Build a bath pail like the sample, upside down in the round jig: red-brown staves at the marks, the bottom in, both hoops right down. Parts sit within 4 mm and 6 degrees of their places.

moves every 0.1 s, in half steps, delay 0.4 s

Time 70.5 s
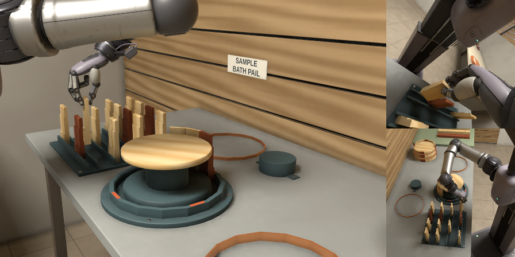C517 R434550480494600499404493473004t512530604i520546605m505546605r492534548e489500424

R546462493500546500500
R555472493500546500500
R559484493500546500500
R562492493500546500500
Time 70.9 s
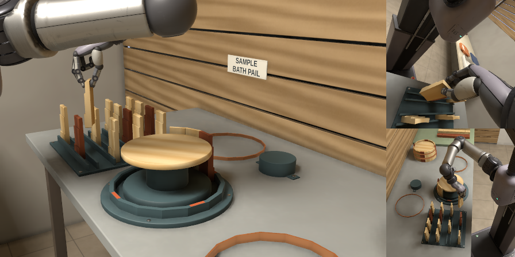C517 R438540480493600500400493501004t512530604i520546605m505546605r492535547e488501413

R562496493498546499500
R562498493498546499500
R562500493500546500500
R563502492500546500500
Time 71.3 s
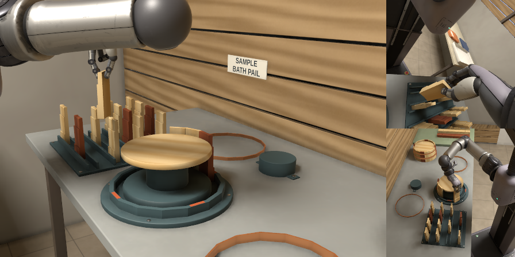C517 R449537478493600503405492529004t512530604i520546605m505546605r492535547e485505402

R563506492500548500500
R560510492498548499500e478518460
R557518492498546499500
R553526494498546499500
